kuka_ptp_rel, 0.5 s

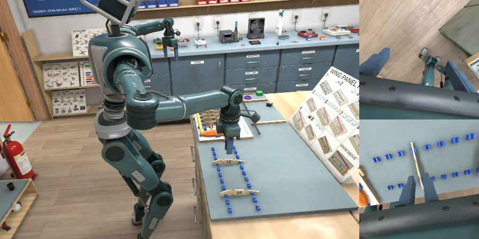R joints 57 89 -65 109 -93 83 30, 362 -454 87, 0 0 -100, -17 -99 0, 17. L joints 95 93 -83 115 -86 101 -134, 332 445 193, 0 1 -100, 40 -92 -1, 110. Torso joints 425. Base. Camera 60 -1142 637, 16 86 -49, 97 -22 -6

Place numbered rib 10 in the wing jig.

R: PTP_REL {A1 -2.80, A2 5.27, A3 -0.56, A4 -15.62, A5 5.07, A6 -3.99, A7 -20.61}
